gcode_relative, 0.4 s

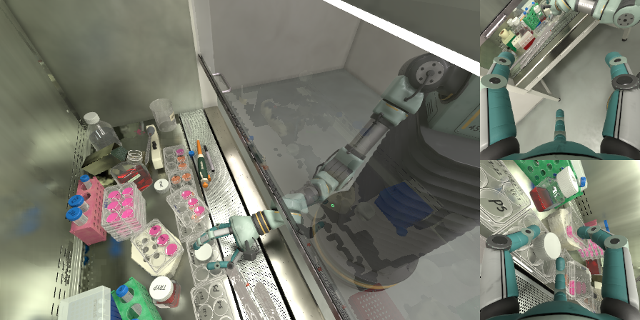R 633 -601 64, 66 -69 -31, -52 -71 48, 69, tips 0 -44 147, 34 20 146, -39 23 147. L 403 19 229, 34 -79 -50, -91 -41 2, 142, tips 0 82 147, 71 -41 147, -71 -41 147. Camera 792 -430 677, -60 -27 -76, -42 91 1

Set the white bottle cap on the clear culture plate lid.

T1 G91 G1 X-32.1 Y32.5 Z20.0 A2.1 B1.7 C0.0 S83.9
T1 M100 (index) 0.5 0.0 1.0
T1 M100 (middle) 1.0 -0.8 0.0
